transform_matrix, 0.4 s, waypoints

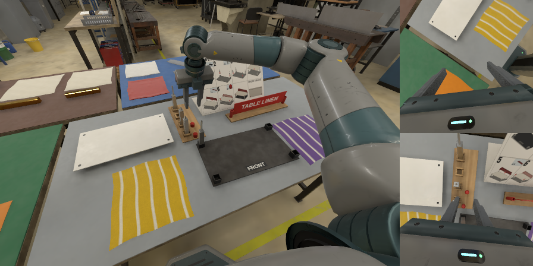R 665 -169 167, 23 1 -97, 1 -100 0, 44. L 408 434 256, 24 -24 -94, -70 -71 0, 128. Base. Camera 131 -24 555, 66 -22 -72, -31 -95 0
right matrix: 0.972 0.007 0.233 0.665 0.006 -1.000 0.005 -0.169 0.233 -0.004 -0.972 0.167; gripper: 0.044
left matrix: 0.670 -0.702 0.243 0.408 -0.659 -0.713 -0.241 0.434 0.342 0.001 -0.940 0.256; gripper: 0.128
base: 0.000 0.000 0.000

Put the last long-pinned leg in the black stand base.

right matrix: 0.891 0.046 0.451 0.834 0.040 -0.999 0.022 -0.122 0.452 -0.002 -0.892 0.192
left matrix: 0.670 -0.702 0.243 0.408 -0.659 -0.712 -0.242 0.434 0.343 0.002 -0.939 0.256
